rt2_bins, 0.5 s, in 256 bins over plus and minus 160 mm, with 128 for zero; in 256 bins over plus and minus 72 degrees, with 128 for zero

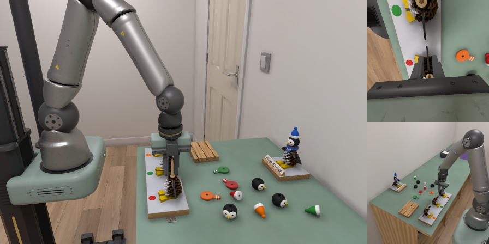R 375 -144 84, 0 1 -100, 100 0 0, 18. Base. Camera 303 -783 485, 16 92 -35, 99 -17 0

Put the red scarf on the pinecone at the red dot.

0 181 130 140 141 128 128 214 128 128 128
